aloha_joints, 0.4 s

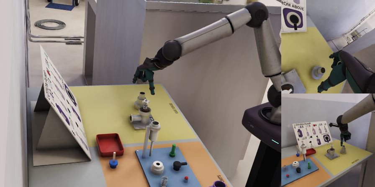R joints 60 33 34 90 -61 53 84, 474 -392 108, 0 0 -100, 11 -99 0, 71, tips 15 -11 123, 16 106 124, 5 44 82, -10 40 66, -22 39 60. Torso joints 619. Base. Camera 1341 668 821, -55 -68 -48, -81 57 11
[1.048, 0.568, 0.589, 1.563, -1.072, 0.920, 1.474, 0.74, 0.015, -0.011, 0.123, 0.016, 0.106, 0.124, 0.005, 0.044, 0.082, -0.010, 0.040, 0.066, -0.022, 0.039, 0.060, 0.619, 0.000, 0.000, 0.000]

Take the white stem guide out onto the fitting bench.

[1.047, 0.561, 0.597, 1.570, -1.070, 0.914, 1.462, 0.62, 0.015, 0.001, 0.124, 0.015, 0.098, 0.125, 0.006, 0.044, 0.075, -0.010, 0.041, 0.066, -0.021, 0.039, 0.060, 0.619, 0.000, 0.000, 0.000]
